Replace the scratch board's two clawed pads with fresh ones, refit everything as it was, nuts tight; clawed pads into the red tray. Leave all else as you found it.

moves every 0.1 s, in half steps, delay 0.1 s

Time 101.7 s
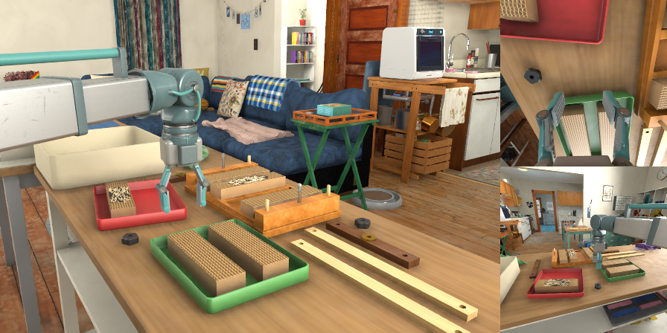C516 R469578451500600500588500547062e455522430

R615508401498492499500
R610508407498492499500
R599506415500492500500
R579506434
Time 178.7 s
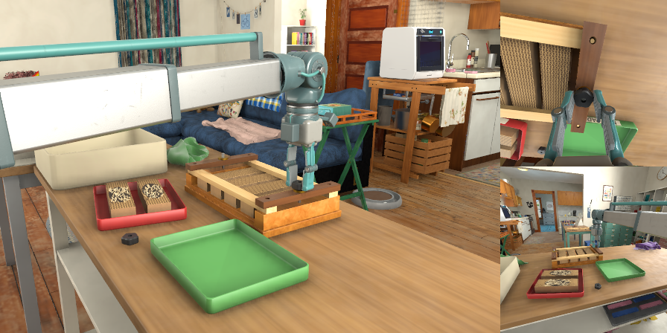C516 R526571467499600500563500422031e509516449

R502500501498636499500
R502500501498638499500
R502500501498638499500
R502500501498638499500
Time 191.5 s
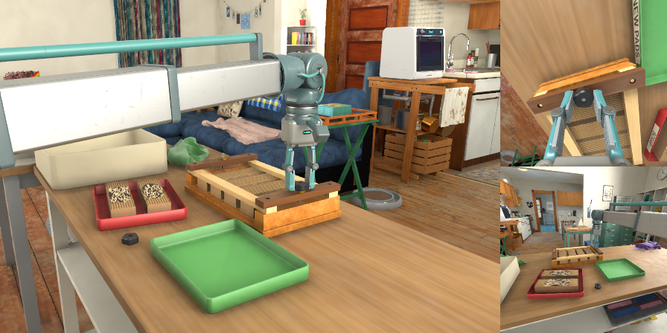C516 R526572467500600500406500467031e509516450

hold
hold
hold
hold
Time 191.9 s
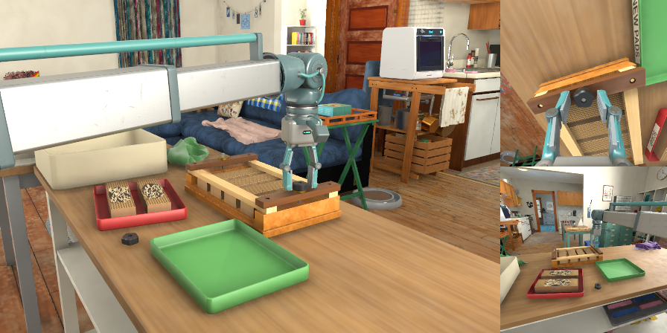C516 R526572467500600500405500468043e509516450

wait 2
R500482500
R496466498500496500500
R480458496500482500500
R457468490500462500500
R432482483500438500500
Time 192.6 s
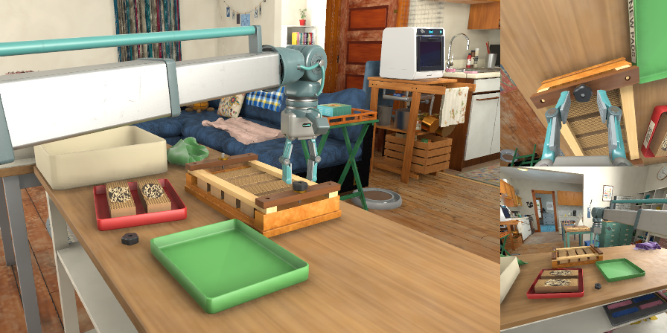C516 R525567467500600500406500465043e508512449

R412494477500422500500
R402506474500414500500
R400512475500412500500
R402516474500412500500
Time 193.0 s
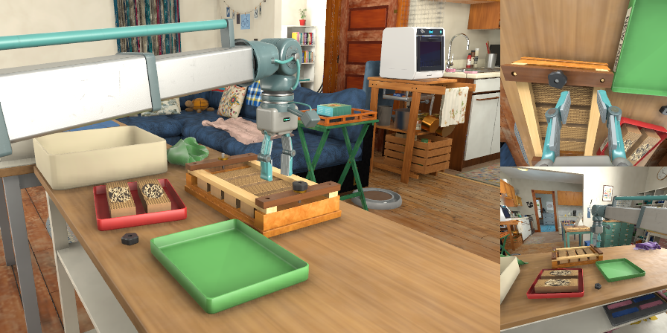C516 R511565464500600500429500430043e495511445

R402518476499412502503
R402520474499412502500
R402522476499412502500
R402524476502412501500
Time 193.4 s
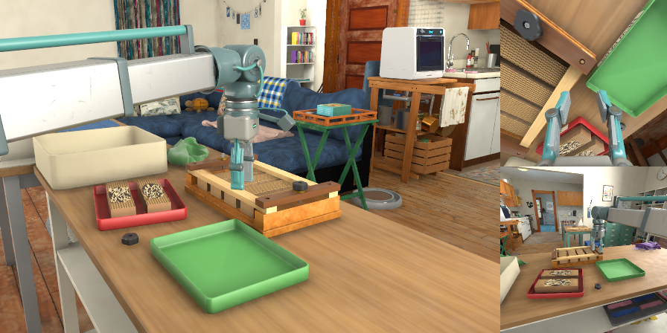C516 R494568459500600500475500403046e478513440

R402526476502412501500
R402526474500412500500
R402528474500412500500
R402528474499412502500
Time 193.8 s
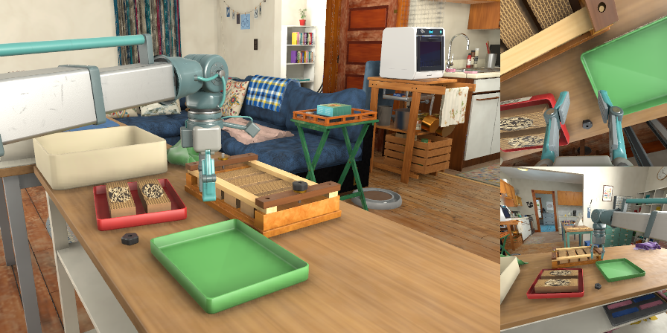C516 R477573455500600500529500404046e462517434

R402530474499412502500
R403530477500412500500
R404532475500412500500
R408534477500416500500
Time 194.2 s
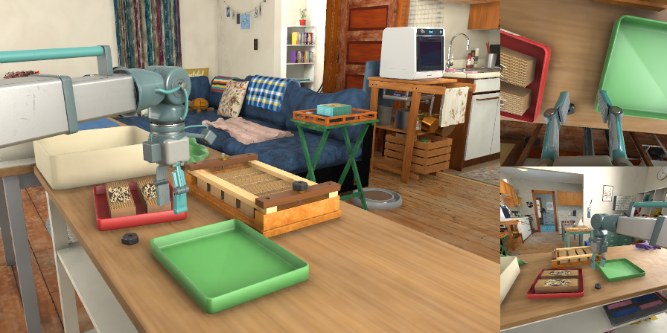C516 R459578450500600500574500432046e446522429

R417536477499424502500
R436532483500442500500
R456526489500460500500
R476516494500478500500
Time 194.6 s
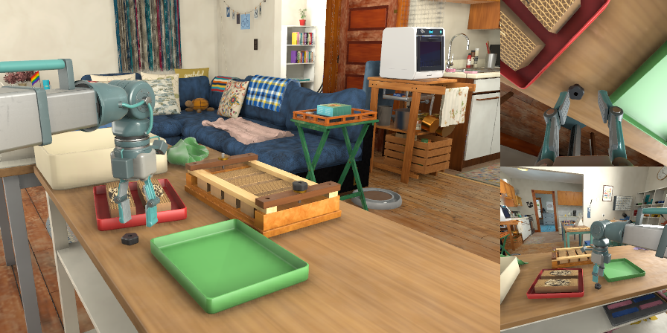C516 R444584446500600500596500473046e433527424

hold
hold
hold
R500514500
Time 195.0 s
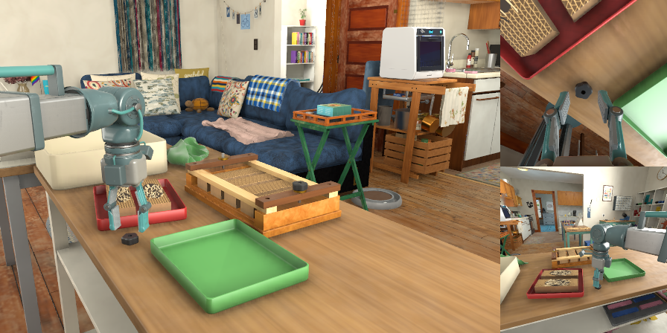C516 R441586446500600500599500483046e430529423

R500528500
R500536500
R500532500
R500520500
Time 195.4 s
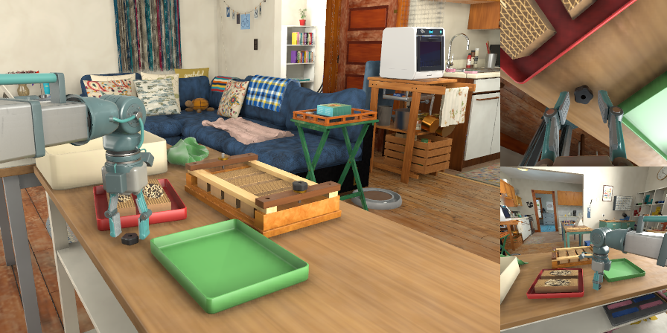C516 R441591446500600500598500483046e430532423

hold
hold
R500500500500500500481
hold
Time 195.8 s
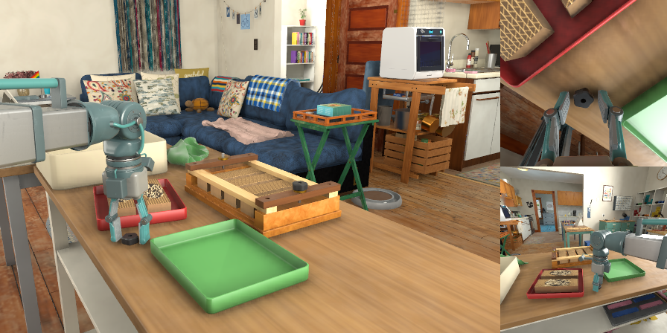C516 R441592446500600500598500483047e430534423

hold
hold
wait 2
R503484506500494500495
R507468517500486500500
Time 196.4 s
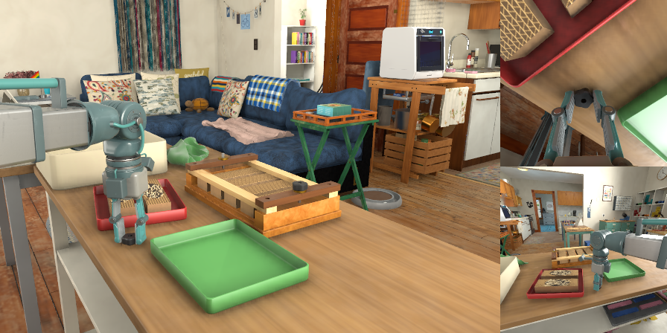C516 R441592446500600500598500483030e430534423

R517456539500466500500
R527456563500446500500
R537460582499430502500
R542462594500422500500
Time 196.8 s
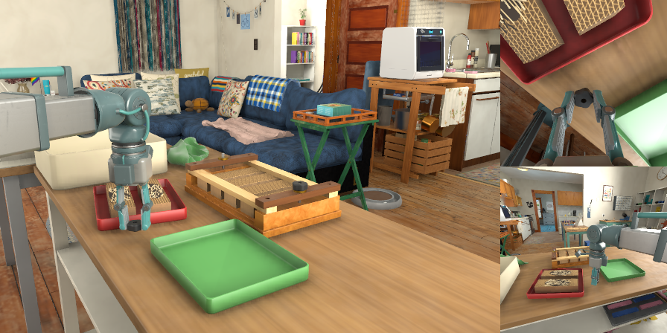C516 R444586451500600500600500500030e432529429

R544464595500418500500
R543466596500416500500
R543468596500416500500
R543470596500416500500
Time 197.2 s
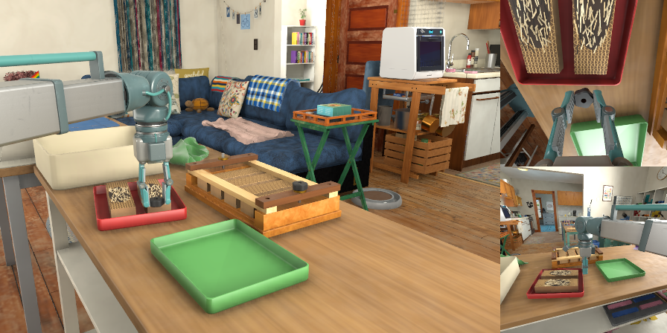C516 R451579468500600500588500547030e440523446

R543472596500416500500
R546472596500416500500
R545472597502416501500
R543472596502416501500
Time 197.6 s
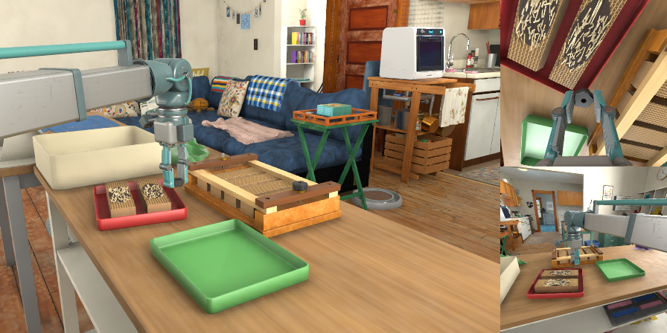C516 R459574485500600499554501584030e448519463

R543472596502416501500
R543474596501416498500
R545476597501416498500
R545476597500416500500
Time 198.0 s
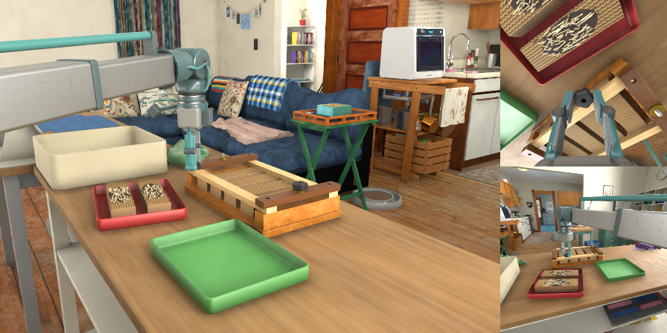C516 R467569502500600500505500600030e456514480

R545476597500416500500
R544476595500416500500
R541476591500420500500
R538478585502426501500
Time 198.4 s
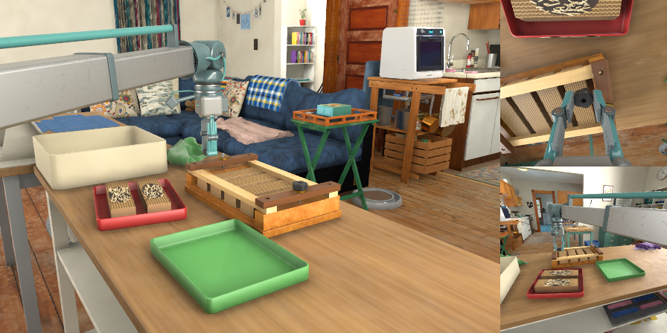C516 R475565519500600499455500590030e464510497

R530484566502442501500
R522488548502458501500
R512494525501476498500
hold
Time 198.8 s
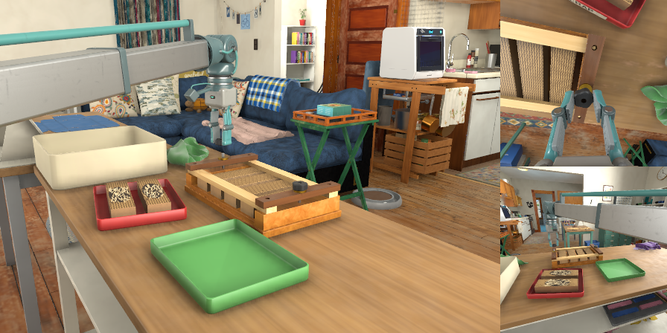C516 R480562532500600500425500566030e470507510

hold
hold
R500518500
R499536502
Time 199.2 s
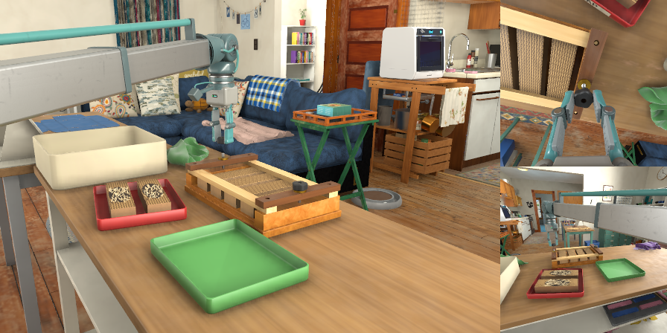C516 R481562533500600500422500563030e470507511

R499544502
R499538502
R500530500
R500524500
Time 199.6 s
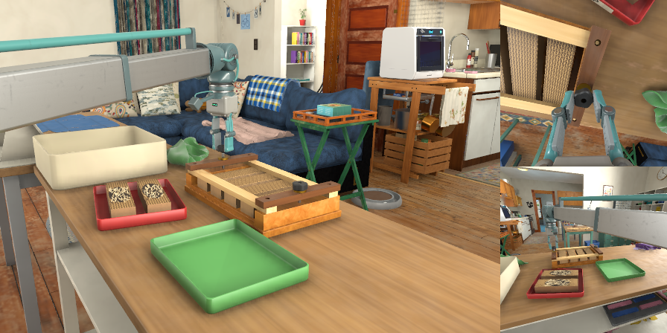C516 R481568534500600500422500563030e470512511

R500516500
hold
hold
R500502500500524500500
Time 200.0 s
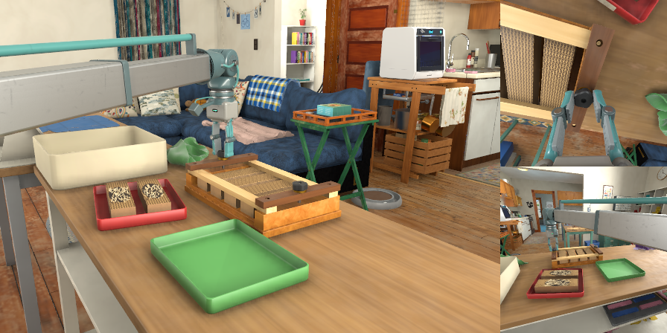C516 R481571533500600500422500563030e470515511

R500502500500550500500
R500502500500586500500
R500502500500612500500
R500502500500630500500
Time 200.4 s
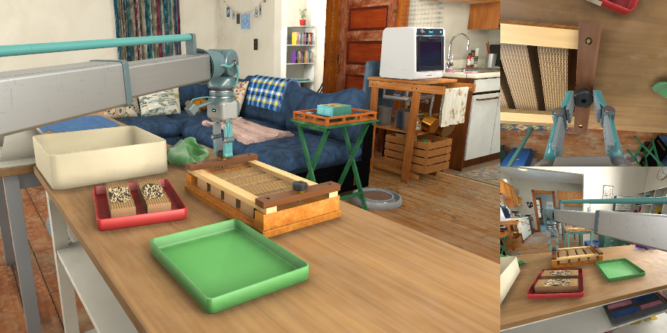C516 R481571533500600500447500585030e470515511

R500502500500638500500
R500502500500638500500
R500502500500638500500
R500502500500638500500
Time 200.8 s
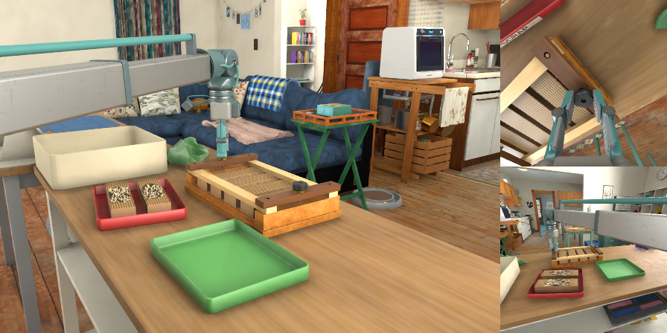C516 R481571533500600500516500599030e470515511

R500502500500638500500
R500502500500636500500
R500502500500636500500
R500502500500636500500
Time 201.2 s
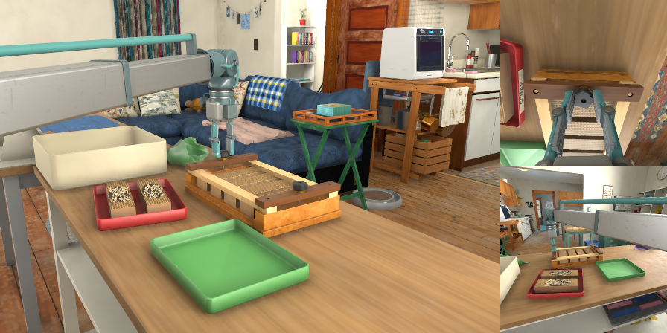C516 R481571534500600500584500555030e470515511

R500502500500638500500
R500502500500638500500
R500502500500638500500
R500502500500636500500
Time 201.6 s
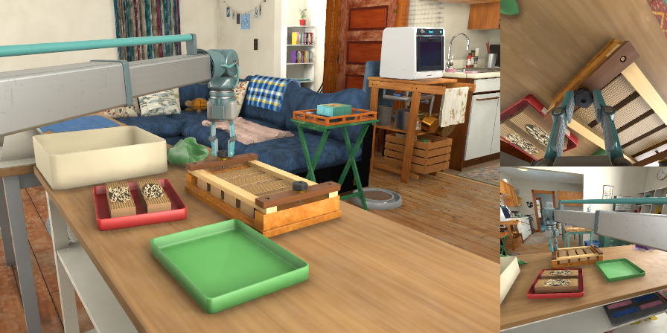C516 R481571534500600500594500465030e470515511

R500502500500636500500
R500502500500638500500
R500502500500638500500
R498502499500638500500
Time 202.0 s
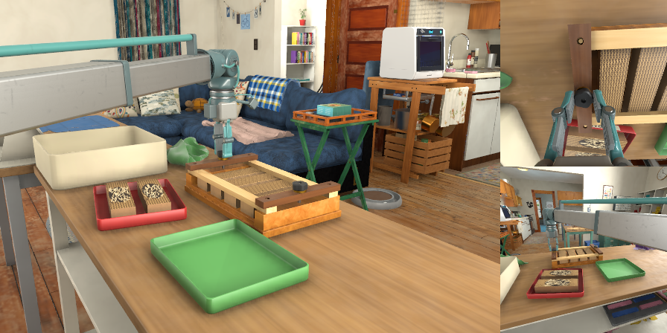C516 R481571533500600500547500412030e470515511

R498502499500636500500
R498502499500636500500
R500502500500636500500
R500502500500638500500
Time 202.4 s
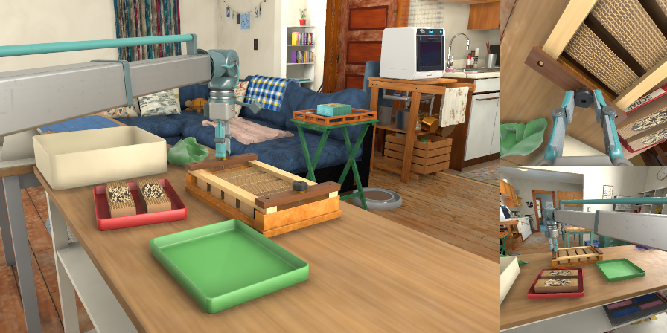C516 R481571533500600500466500406030e470515511

R500502500500638500500
R498502499500638500500
R498502499500634500500
R498502499500614500500
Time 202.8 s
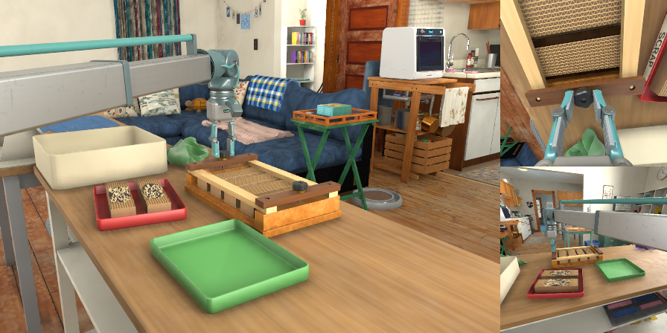C516 R481571533500600500407500462030e470515511

R500502500500588500500
R500502500500552500500
hold
hold
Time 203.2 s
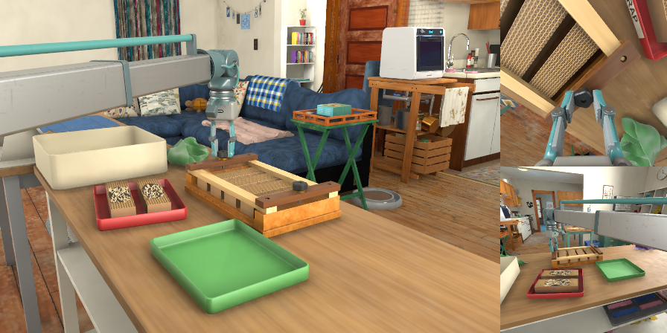C516 R481571533500600500402500519030e470515511

R500502500500502500500
hold
hold
R500502500500496500510
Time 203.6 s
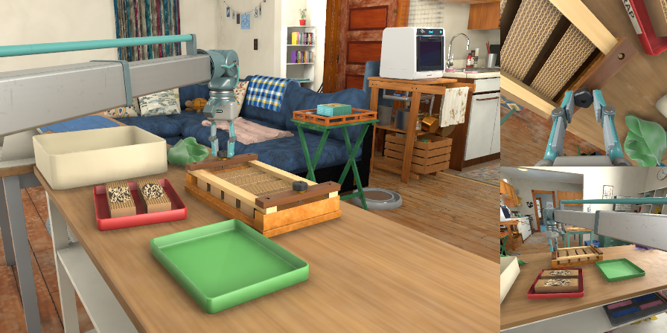C516 R481571533500600500403500523030e470515511

R500500500500492500500
R500500500500472500500
R500500500500448500500
R500500500500414500500
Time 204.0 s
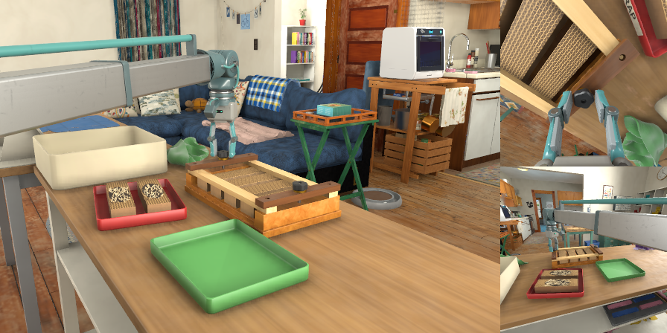C516 R481571533500600500402500518041e470516511

R500500500500388500500
R500500500500370500500
R500500500500366500500
R500500500500364500500
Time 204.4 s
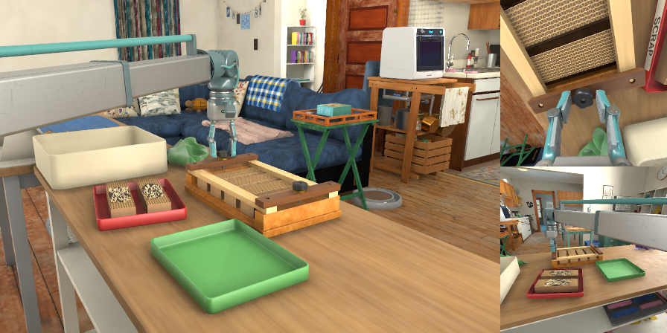C516 R481571533500600500414500449040e470516511

R500500500500364500500
R500500500500364500500
R500500500500364500500
R500500500500364500500
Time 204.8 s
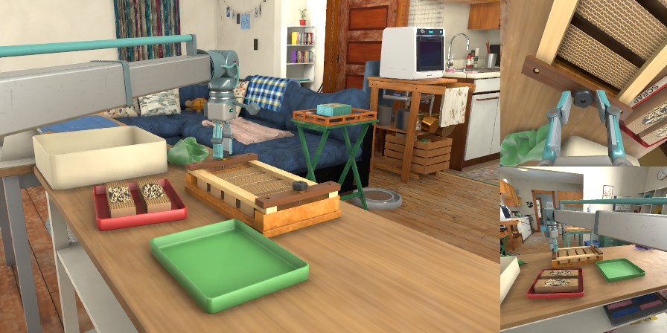C516 R481571533500600500469500405040e470516511

R500500500500362500500
R500500500500362500500
R500500500500364500500
R500500500500364500500
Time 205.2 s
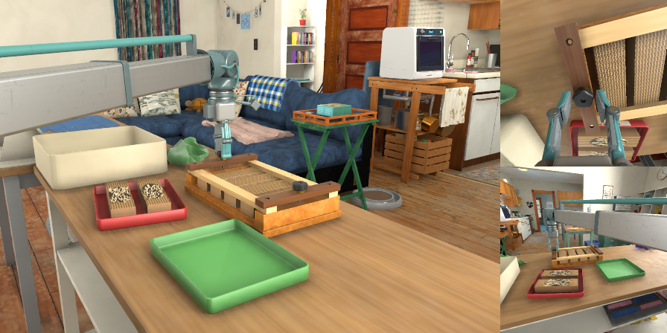C516 R481571533500600500550500413040e470516511

R500500500500364500500
R500500500500364500500
R500500500500364500500
R500500500500364500500
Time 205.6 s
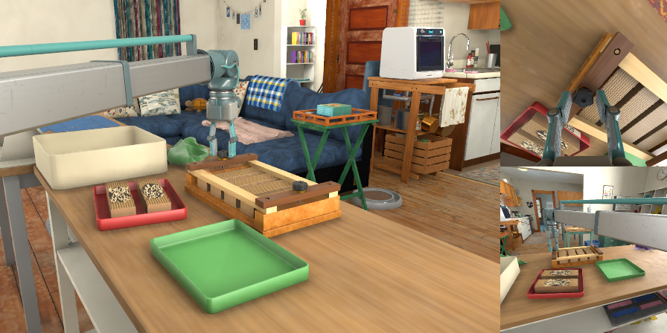C516 R481571533500600500598500478040e470516511

R500500500500364500500
R500500500500364500500
R500500500500362500500
R500500500500362500500
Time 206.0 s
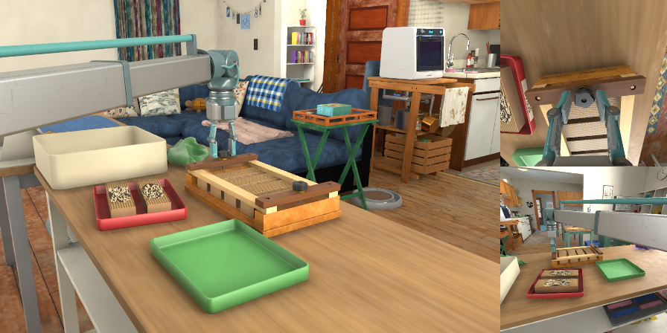C516 R481571533500600500582500557040e470516511

R500500500500364500500
R500500500500364500500
R500500500500364500500
R500500500500364500500
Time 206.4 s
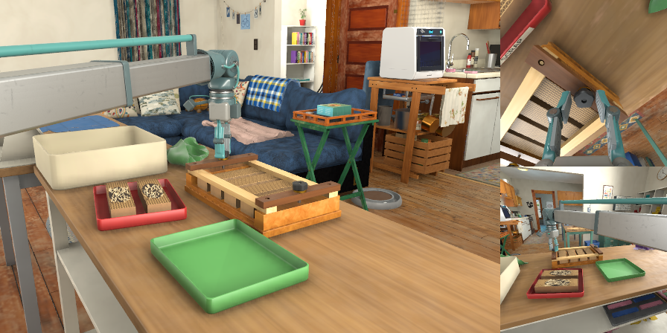C516 R481571533500600500513500599040e470516511

R500500500500368500500
R500500500500386500500
R500500500500416500487
R500500500500470500500
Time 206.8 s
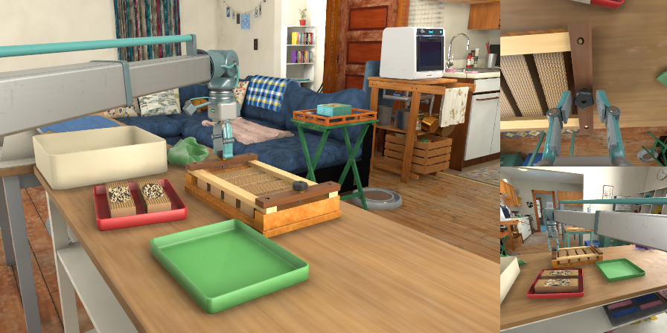C516 R481571533500600500439500579040e470516511

R500500500500524500500
R500500500500578500500
R500500500500612500500
R500500500500630500500
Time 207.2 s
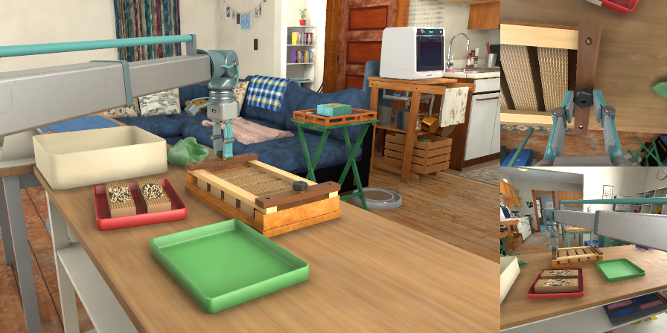C516 R481571533500600500440500580030e470516511

R500500500500636500500
R500500500500636500495
R500500500500636500500
R500500500500636500500
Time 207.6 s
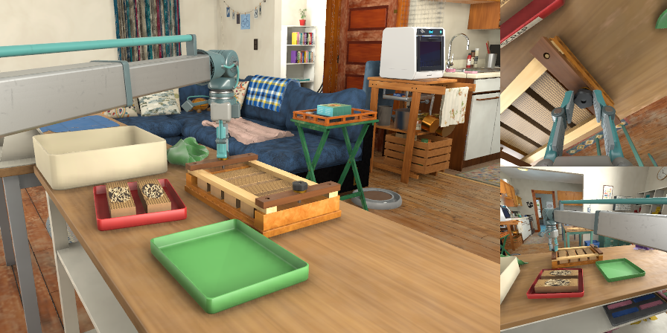C516 R481571533500600500516500599030e470516511

R500500500500638500500
R501500498500638500500
R501500498500638500500
R501500498500636500500
